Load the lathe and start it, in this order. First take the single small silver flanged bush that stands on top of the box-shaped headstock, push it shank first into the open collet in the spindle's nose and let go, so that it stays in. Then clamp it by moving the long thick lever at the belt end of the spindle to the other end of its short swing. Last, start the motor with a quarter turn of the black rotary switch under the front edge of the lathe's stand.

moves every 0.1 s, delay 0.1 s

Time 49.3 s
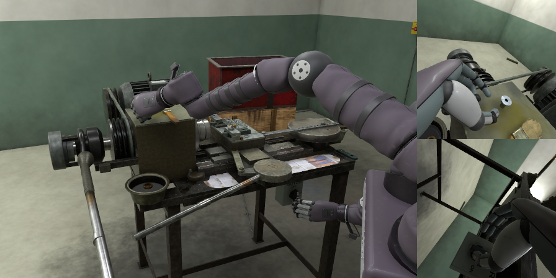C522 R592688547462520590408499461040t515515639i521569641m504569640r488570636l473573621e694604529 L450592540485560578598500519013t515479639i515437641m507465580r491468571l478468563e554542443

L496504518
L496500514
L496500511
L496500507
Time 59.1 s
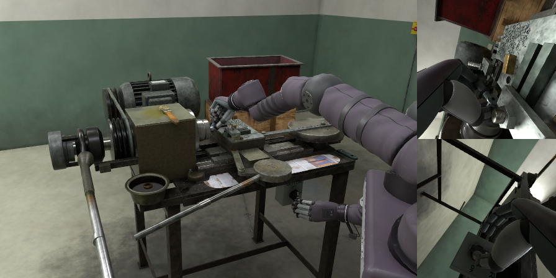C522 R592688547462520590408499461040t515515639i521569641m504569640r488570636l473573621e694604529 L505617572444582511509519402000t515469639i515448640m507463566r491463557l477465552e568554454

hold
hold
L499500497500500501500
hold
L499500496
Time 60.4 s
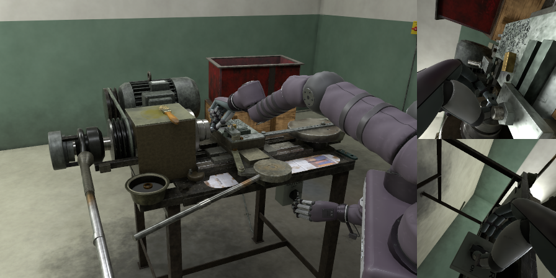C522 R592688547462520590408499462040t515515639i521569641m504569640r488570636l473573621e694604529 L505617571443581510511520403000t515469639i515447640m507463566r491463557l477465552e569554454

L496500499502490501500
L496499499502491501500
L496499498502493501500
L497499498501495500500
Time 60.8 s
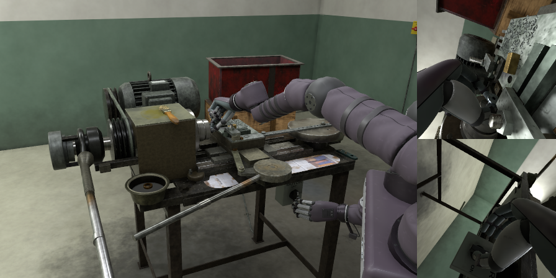C522 R592688547462520590408499461040t515515639i521569641m504569640r488570636l473573621e694604529 L504618572442581506520522405000t516469639i515448640m507463566r491463557l477465552e571558456

hold
L497500498500498500500
hold
L498500497
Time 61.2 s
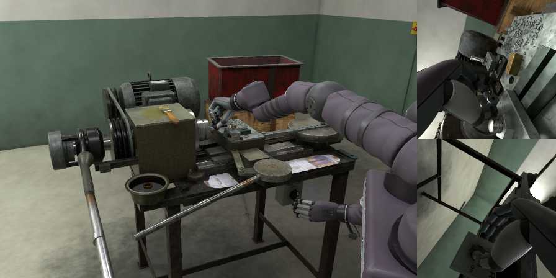C522 R592688547462520590408499461040t515515639i521569641m504569640r488570636l473573621e694604529 L504617572441581505523522405000t516469639i515448640m507463566r491463557l477465552e571560457

hold
hold
hold
L498500497503497500500t499486495i502514495r500500501
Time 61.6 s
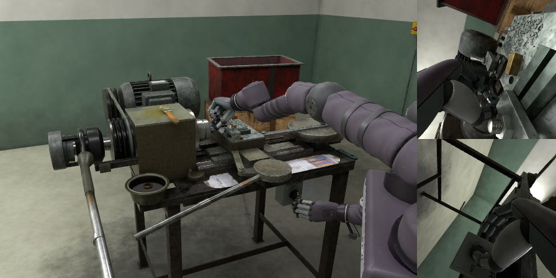C522 R592688547462520590408499461040t515515639i521569641m504569640r488570636l473573621e694604529 L504617572441581504524522405000t516469639i515448640m507463566r491463557l477465552e571559457

L497500497505495501500t500482494i503517493
L497499497506494501500t500482494i503518493
L496499496506495501500t500482494
L496499496r500500499
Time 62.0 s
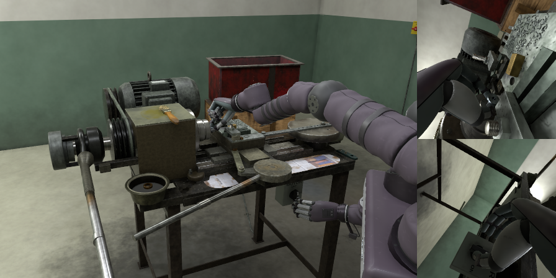C522 R592688547462520590408499461040t515515639i521569641m504569640r488570636l473573621e694604529 L504617572440580506528528408000t516468639i516448641m507463566r491463558l477465552e573558457

L496499495503498500500
L495499496
hold
L495500497
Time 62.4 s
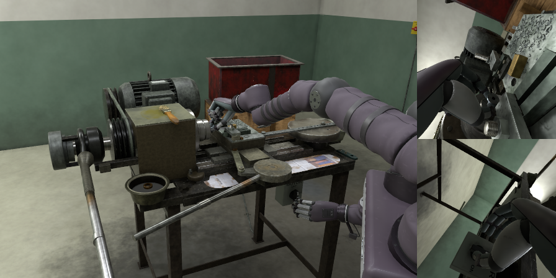C522 R592688547462520590408499462040t515515639i521569641m504569640r488570636l473573621e694604529 L504617572440580507529530409000t516468639i516448641m507463566r491463557l477465552e573557457

L495500497
hold
L495500496
hold
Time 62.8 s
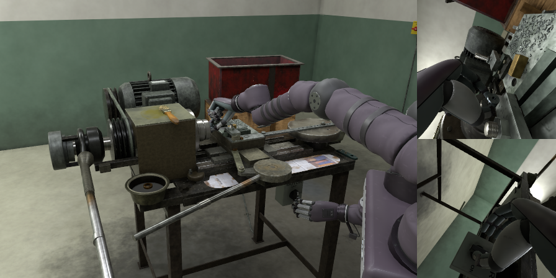C522 R592688547462520590408499461040t515515639i521569641m504569640r488570636l473573621e694604529 L504617572441580507530530409000t516468639i516448641m507463566r491463557l477465552e573557457

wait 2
L495501495
hold
L494501495
L493501496
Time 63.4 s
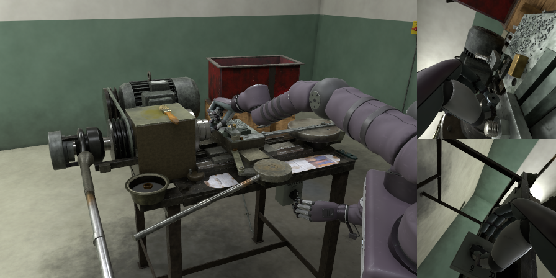C522 R592688547462520590408499461040t515515639i521569641m504569640r488570636l473573621e694604529 L504617572441580507529530409000t516468639i516448641m507463566r491463557l477465552e573557457

hold
hold
hold
L494501495
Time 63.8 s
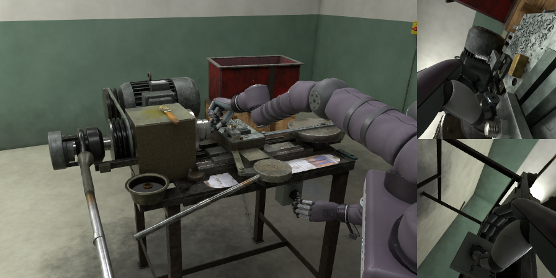C522 R592688547462520590408499461040t515515639i521569641m504569640r488570636l473573621e694604529 L503617572441580507529530409000t517468639i516448641m507463566r491463557l477465552e573557457

hold
hold
Lt497482494i502519491
hold
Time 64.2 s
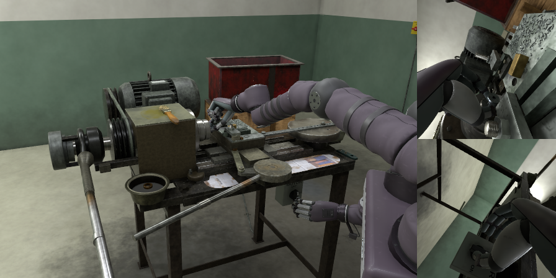C522 R592688547462520590408499461040t515515639i521569641m504569640r488570636l473573621e694604529 L503617572441580507529530409000t517468639i515448641m507463566r491463557l477465552e573557457

L495501496t499491497i502510496
L496500497t501500500i501500500
L498499498t501502500i501498500
L500500498t500504500i501496500
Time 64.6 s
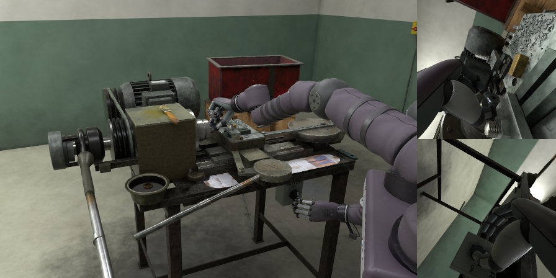C522 R591688547462520590408499461040t515515639i521569641m504569640r488570636l473573621e694604529 L503617572440580507530530409000t518470639i515447641m507463566r491463557l477465552e573558457

L500499498t499506500i500492500m500501503r500502503l500501503
L501498498t498507500i500492500m500501507r500502506l501503506
L501494497t496508501i499496500m500501507r500502506l501503507
L501490495500500499500t496507501m500500508r500501507l501502506
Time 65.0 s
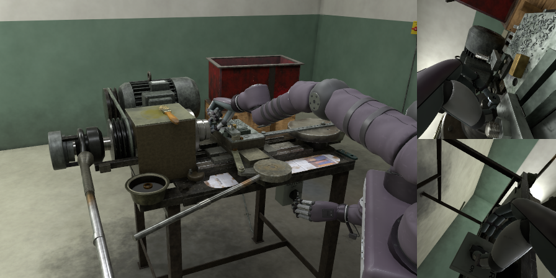C522 R591688547462520590408499461040t515515639i521569641m504569640r488570636l473573621e694604529 L503617572440580507530530409010t517476639i516439641m507464572r491466562l478468557e573557457

R499500499 L502486495500501497500t496505501m500501507r500502506l500501504
L504485496501502495500t496503501i500501500r500502505l500500503
L508487500501504493500t499499500r500501503l500500502
L511493505501504491500t501496500m499500501
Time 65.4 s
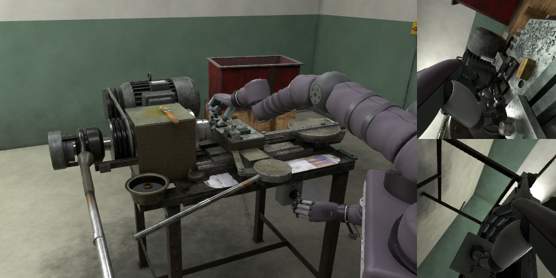C522 R591688547462520590408499462040t515515639i521569641m504569640r488570636l473573621e694604529 L505613571444582508529529409013t514481640i515440641m507465579r491468569l478468562e573552456

L512498508501504491500t501496500r500500501
L510503508501504492500t501497500
R500499500 L506506506501503494500m500500501
L502507503501502496500
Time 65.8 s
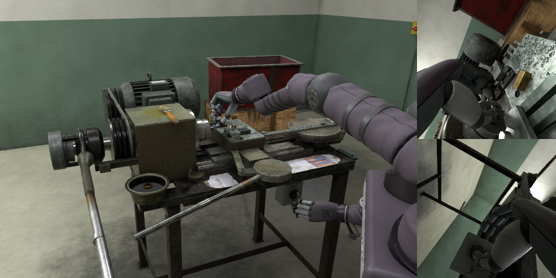C522 R591688547462520590408499461040t515515639i521569641m504569640r488570636l473573621e694604529 L509613574452587511528528408009t515477640i515440641m506465579r491468570l478468562e571555456

L500507500
hold
hold
hold
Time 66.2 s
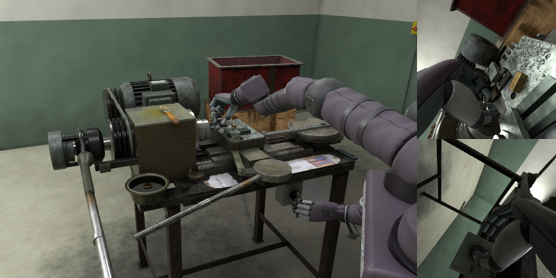C522 R592688547462520590408499461040t515515639i521569641m504569640r488570636l473573621e694603529 L509615575454588512528527408009t515476640i515440641m506465580r491468570l478468562e570557456

L500502498t501494500i500505500
L500504497
L500505497t500495500i500505500
L500505497t500495500i500505500
L500505497t500495500i500505500
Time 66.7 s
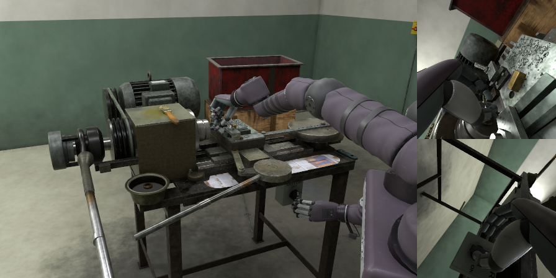C522 R592688547462520590408499461040t515515639i521569641m504569640r488570636l473573621e694603529 L509616575453588512528527408000t515470640i515445641m506465580r491468570l478468562e570557456

L500505496t500495500i500506500
L499503496t500495500i500506500
L498500496t500495500i500506500
L496499496t500489497i501511495m500500499r500500499l500500499
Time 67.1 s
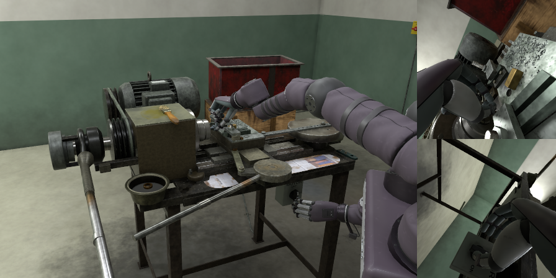C522 R592688547462520590408499461040t515515639i521569641m504569640r488570636l473573621e694603529 L509617574454588512528527408000t515464640i515452642m506465580r491468570l478468562e570556456

L495500496t503473489i505527485m500500496r500500497l500500497
L491500495t502479492i504520489r500500496
L488499493t500488495i502512494m500500496r500500496l500500497
L485498492t500486495i503514493m500500496r500499496l500499497
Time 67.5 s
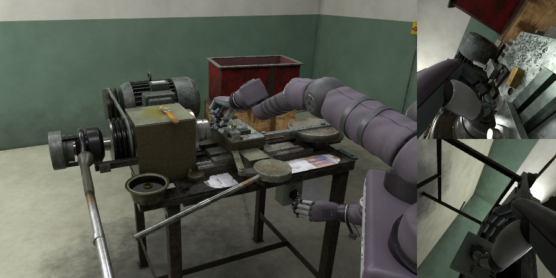C522 R592688547462520590408499462040t515515639i521569641m504569640r488570636l473573621e694603529 L508617574454588513527527408000t517462639i515453641m507465576r491468566l478468559e569556455

L482497490t502469486i507530482m500500496r500499496l500499497
L481498490t504456475i510542468m500500496r500499497l500499497
L481498490m500500496r500499497l500499497
L479498488m500500496r500499497l500499497
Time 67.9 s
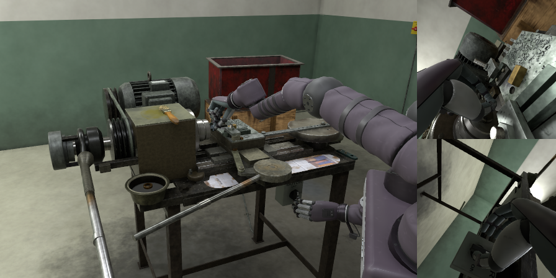C522 R592688547462520590408499462040t515515639i521569641m504569640r488570636l473573621e694604529 L507617574455588514526528408000t521459638i516453640m507464571r491466561l478467555e568556455

L478498488i509542469m500500496r500499497
L476498487t500461477m500499497r500499498l499499498
L474497487m500499497r500498498
Lm500498498l499499499
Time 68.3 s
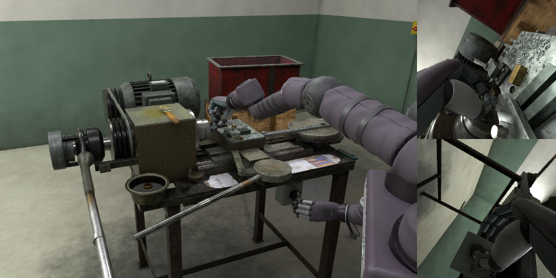C522 R592688547462520590408499461040t515515639i521569641m504569640r488570636l473573621e694604529 L506617574456589514526528407000t523457637i516453640m507464567r491465558l477466553e568556454

Ll500499499
Lt498466480i508540472m500499498r500499499l500498499
Lt497472485i506534479m500499497r500499497l500499498
Lt496480489i504527484m500499497l500499498
Lt495487493i502519490m500499497r499499497l500499498
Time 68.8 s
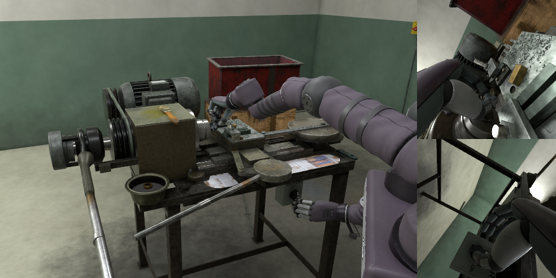C522 R592688547462520590408499461040t515515639i521569641m504569640r488570636l473573621e694604529 L506617574456589515525528407000t523458638i516453640m507462563r491463556l477464551e567556454

R499500499 L477498487t495493496i500511495m500499497l500499498
R500500499 L484500490t495499498i497503499m500499498l499499498
L489501493t495484493i499518491m500501503r500500502l500501502
L492500494t500468484i505534478m500502506r501501504l500502504
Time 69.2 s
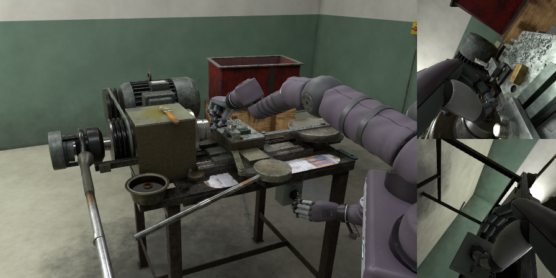C522 R592688547462520590408499461040t515515639i521569641m504569640r488570636l473573621e694604529 L506617574456589514526528407000t520462637i517453640m507461561r490463554l476463548e568556454

L496500495t502460478i508541470m500502505
R499500500 L500501497t501461478i506541469
L500500497500498501500t500465480i508542469
L502500498501498499500t499467481
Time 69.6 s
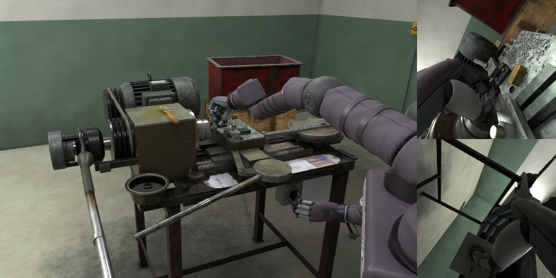C522 R591688547462520590408499461040t515515639i521569641m504569640r488570636l473573621e693604529 L507617574454588513527528408000t523454635i516452640m507463566r491464558l477465552e569556455

L503500497501499497500
L504500496501499495500t499467481m500499500r500500499
L504501496501499495500t495479487i506525481l500500499
L503501496t494482490i505522484m500499498r499499498l500499498
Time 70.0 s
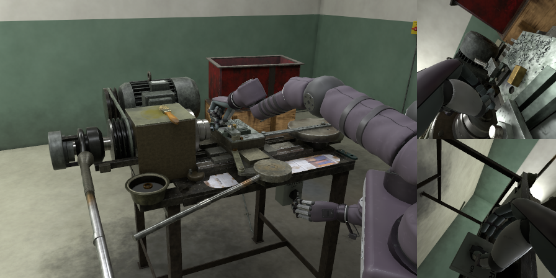C522 R591688547462520590408499462040t515515639i521569641m504569640r488570636l473573621e693604529 L508617573457589514529528408000t527443631i518467632m507462566r491464558l477465552e569555455

Lt493490495i503515489m500499497r499499498
Lt491497500i501510493m500499497r500499497l500499498
L498499496t491503504i500503497m500499497r500499497l500499498
Lt490509506i498498501m500499497r500499498l500499498
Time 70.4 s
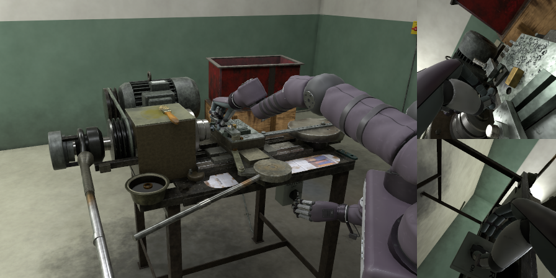C522 R592688547462520590408499462040t515515639i521569641m504569640r488570636l473573621e694604529 L509618573459590514530527409000t529443631i518466633m507461563r491463555l477464550e569554455

L498499497t487514507i494492504m500499497l500499498
Lt485518507i492485506m499504518r501505516l501505514
Lt491518506i495489505
L498501501501500502500t492518505i495492503l501504512
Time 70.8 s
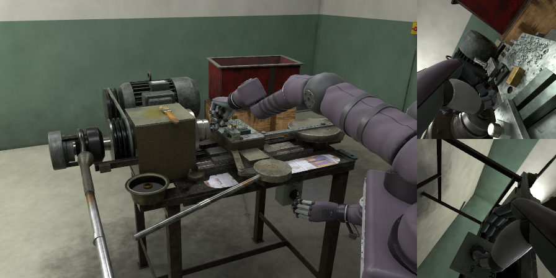C522 R591688547462520590408499461040t515515639i521569641m504569640r488570636l473573621e694604529 L508617573459590514530527409000t527449635i516459637m507465570r491467562l478467555e569554455

L496501503502501505500t493513503i495495502m500500501r500499501l500500501
L496501504502501506500i495496501m500500496r500499497l500500497
L496501503502501506500r500500496
L496501501m500500496r500499497l500499497e501508502
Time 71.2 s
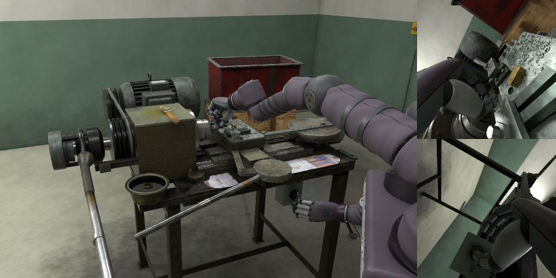C522 R591688547462520590408499461040t515515639i521569641m504569640r488570636l473573621e694604529 L507618574455588515528530409000t526455636i516459637m507465576r492467567l478468560e570556456

L496501499501500502500t494510502i495494502m500500497r499499497e498506500
L494500497i494494502l500499498
L493499496r500500499
L491499494i494493503
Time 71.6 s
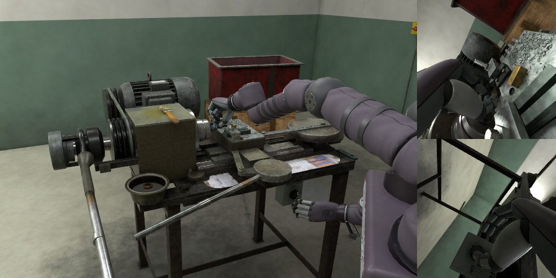C522 R591688547462520590408499461040t515515639i521569641m504569640r488570636l473573621e694604529 L506618575453587516527532409000t527456635i516460637m507464573r491466563l478467557e570557456

L488499493t495510503
R500499499 L485499491t495510502i493492503
L482498490
L480498489i493491503
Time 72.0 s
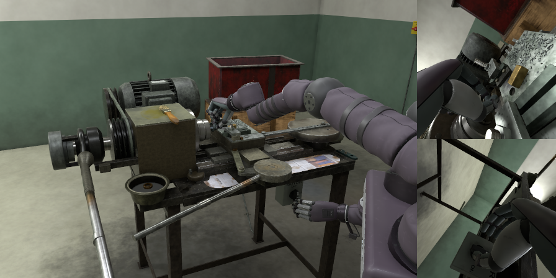C522 R592688547462520590408499462040t515515639i521569641m504569640r488570636l473573621e694604529 L506618575454587517527532409000t527458635i516461637m507464573r491466563l478467557e569557455

L477497487
R498500499 L474497485
L471496484i493490504
L470496483
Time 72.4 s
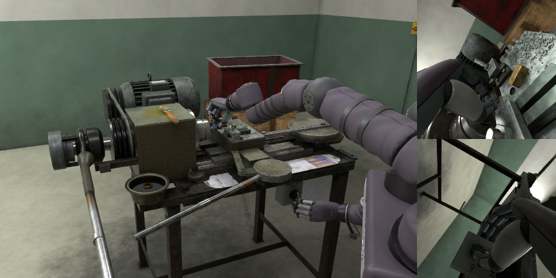C522 R592688547462520590408499462040t515515639i521569641m504569640r488570636l473573621e694604529 L505618575455588518526532409000t527458635i517462636m507464573r491466563l478467557e568556455

L469496483
hold
Lt494508502i493489505
hold
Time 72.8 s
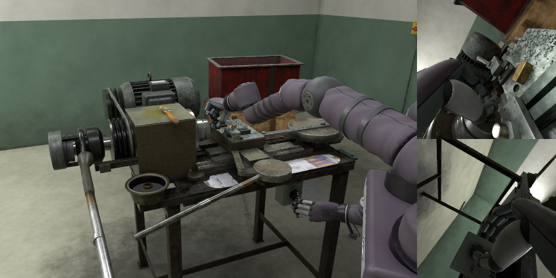C522 R592688547462520590408499461040t515515639i521569641m504569640r488570636l473573621e694604529 L504618574455588518526532409000t527459635i517463635m507464573r491466563l478467557e567556454

L475498486
hold
L476498486
Li493488506
L474498484
L473498484
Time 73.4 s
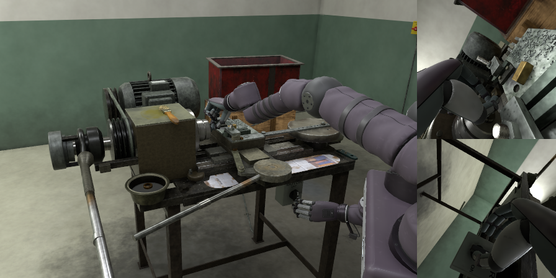C522 R592688547462520590408499461040t515515639i521569641m504569640r488570636l473573621e694604529 L504618574455588518526532409000t527460635i517463635m507464573r491466563l478467557e567556454

L471498483
Li494488505
hold
hold
L480498488t494510503i494486506
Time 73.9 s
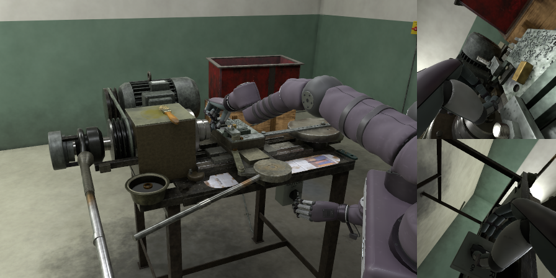C522 R592688547462520590408499462040t515515639i521569641m504569640r488570636l473573621e694604529 L504618574456588518526532409000t527460635i517463635m507464573r491466563l478467557e567555454

L488499493t496518503i493477507m500500503r500501503l500501502
L496499497t494527503i492467507m500499504r500501506l500501505
L501499499t494528503i492464507m499499504r500501506l500501505
L503498500t495515501i493464507m499500503
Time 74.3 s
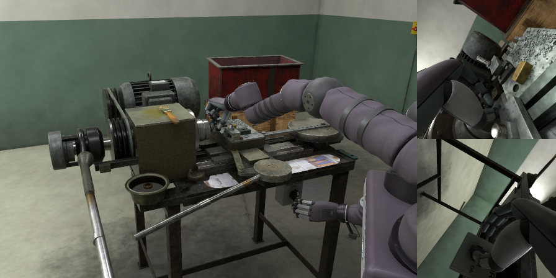C522 R591688547462520590408499461040t515515639i521569641m504569640r488570636l473573621e693604529 L503617573453587516528532409017t522484638i513440641m507464577r491468569l478468561e568556455

L508499502t496504501
L514492504t496499501i498498500m500501502
R502499500 L513483502i500504499
L510474498t498498500i501506499m500501501
